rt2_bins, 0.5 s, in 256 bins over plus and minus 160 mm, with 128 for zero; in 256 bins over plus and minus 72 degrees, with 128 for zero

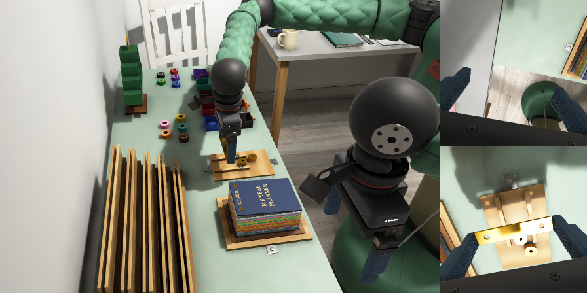R 800 7 71, 0 0 -100, -5 -100 0, 99. L 745 478 257, -1 0 -100, -8 -100 0, 110. Camera 1006 752 684, -19 -76 -62, -97 24 1

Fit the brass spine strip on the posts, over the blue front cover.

0 134 175 185 128 128 127 35 128 128 128 128 128 128 0
